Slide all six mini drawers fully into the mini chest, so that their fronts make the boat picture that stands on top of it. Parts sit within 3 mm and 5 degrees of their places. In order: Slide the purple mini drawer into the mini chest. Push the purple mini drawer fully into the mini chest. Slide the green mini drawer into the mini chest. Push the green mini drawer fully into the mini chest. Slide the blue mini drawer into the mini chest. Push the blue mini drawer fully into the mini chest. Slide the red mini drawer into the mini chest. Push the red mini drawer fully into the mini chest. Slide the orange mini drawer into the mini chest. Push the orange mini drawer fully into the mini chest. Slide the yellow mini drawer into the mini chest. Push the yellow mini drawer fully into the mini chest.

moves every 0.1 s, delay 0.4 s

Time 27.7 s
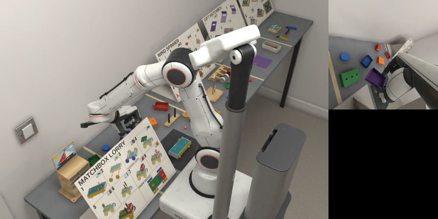C541 R456786529540592493512502599027t521533676i521599678m509564590r486560580l469559573e509659477

R471503455496508497500
R472504456497508498500
R472506455497508498500
R474507459498508498500
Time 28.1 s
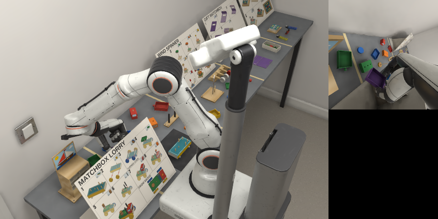C541 R443787507543589484523506597027t521533676i521599678m509564590r486560580l469559573e497664474

R475508463499508498500
R477507469500508500500
R478506473501508501500
R480503479502506502500
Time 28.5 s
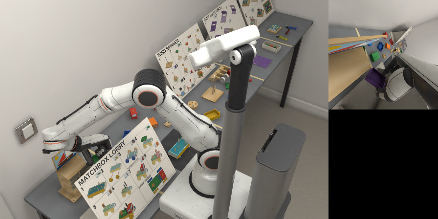C541 R431789486545587478534507594027t521533676i521599678m509564590r486560580l469559573e485672469

R483502484502505502500
R487501488502504502500
R491501491502503502500
R495500495
